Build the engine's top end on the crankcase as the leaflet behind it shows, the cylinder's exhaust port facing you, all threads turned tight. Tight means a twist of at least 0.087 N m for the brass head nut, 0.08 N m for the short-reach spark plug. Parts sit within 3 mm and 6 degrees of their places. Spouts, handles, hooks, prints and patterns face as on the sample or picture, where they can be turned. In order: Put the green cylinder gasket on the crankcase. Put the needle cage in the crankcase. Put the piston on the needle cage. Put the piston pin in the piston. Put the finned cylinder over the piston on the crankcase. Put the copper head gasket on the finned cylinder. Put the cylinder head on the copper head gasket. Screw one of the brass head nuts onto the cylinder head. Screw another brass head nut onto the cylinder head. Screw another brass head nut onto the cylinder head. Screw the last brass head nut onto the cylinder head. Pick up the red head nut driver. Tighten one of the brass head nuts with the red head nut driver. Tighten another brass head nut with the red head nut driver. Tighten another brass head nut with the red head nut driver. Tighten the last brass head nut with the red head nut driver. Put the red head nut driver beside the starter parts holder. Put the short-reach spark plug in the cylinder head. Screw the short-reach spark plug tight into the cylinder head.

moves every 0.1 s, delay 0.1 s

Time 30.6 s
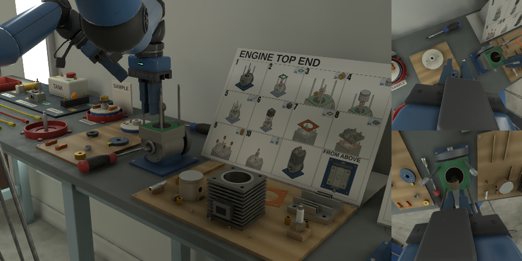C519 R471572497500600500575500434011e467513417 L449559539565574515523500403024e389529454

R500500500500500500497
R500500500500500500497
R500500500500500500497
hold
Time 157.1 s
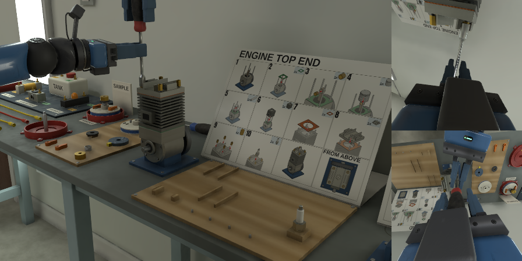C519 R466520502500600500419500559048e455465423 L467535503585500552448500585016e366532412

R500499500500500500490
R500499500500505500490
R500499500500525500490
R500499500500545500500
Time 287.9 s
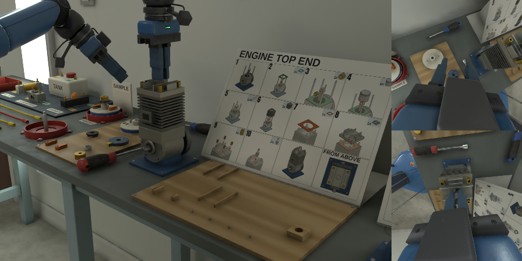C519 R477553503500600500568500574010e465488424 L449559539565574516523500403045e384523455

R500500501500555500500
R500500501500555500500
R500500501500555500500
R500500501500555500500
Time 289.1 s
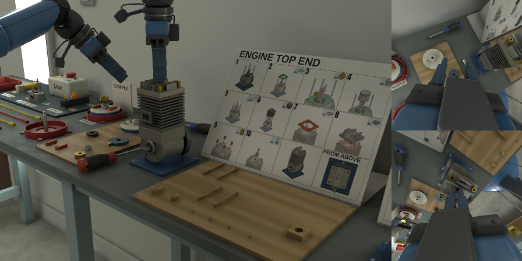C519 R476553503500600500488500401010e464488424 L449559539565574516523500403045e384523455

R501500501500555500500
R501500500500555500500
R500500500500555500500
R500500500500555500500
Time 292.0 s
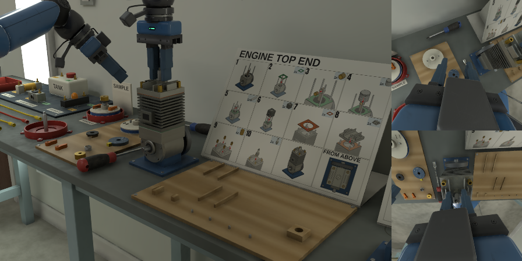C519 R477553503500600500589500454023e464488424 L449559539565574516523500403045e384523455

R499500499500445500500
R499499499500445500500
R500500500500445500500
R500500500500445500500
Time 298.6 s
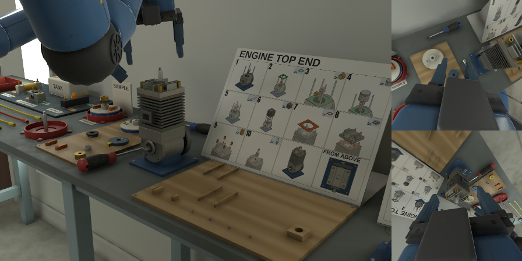C519 R476536475505595530402511481094e461521390 L449559539565574516523500403045e384523455

R499495475502496498500
R500497484500497498500
R500499492
hold
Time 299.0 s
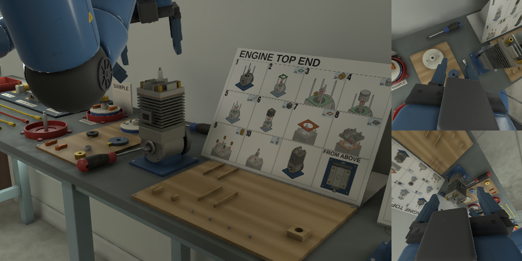C519 R476534463507594534405516475094e459526380 L449559539565574516523500403045e384523455

hold
hold
hold
hold
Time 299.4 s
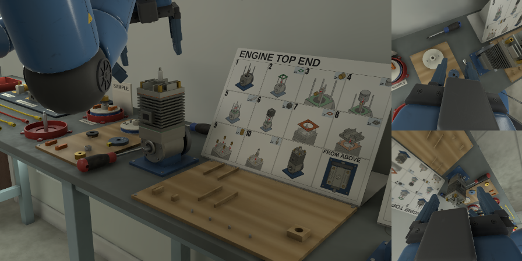C519 R476534463507594533405516475094e459526380 L449559539565574516523500403045e384523455

hold
hold
hold
hold
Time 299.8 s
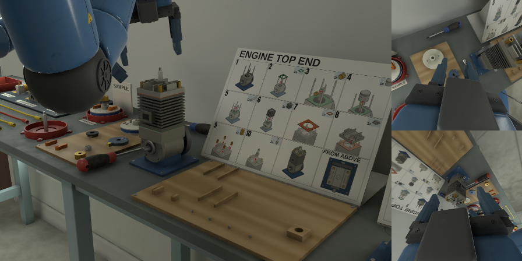C519 R476534463507594533405516475094e459526380 L449559539565574516523500403045e384523455

done
